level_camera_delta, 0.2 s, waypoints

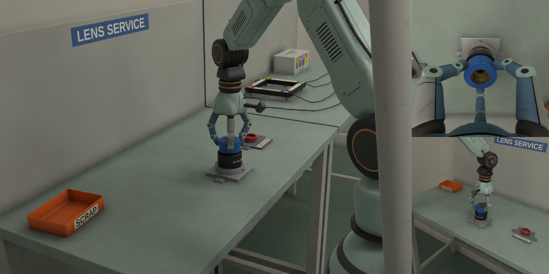R 55 499 1274, -1 100 0, -86 0 -51, 52, tips 0 -33 145, 29 17 145, -30 17 146. Base. Camera 590, -1 35 94, 100 2 0

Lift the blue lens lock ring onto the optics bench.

R500497501501447499485t500527489i466481481m535480480
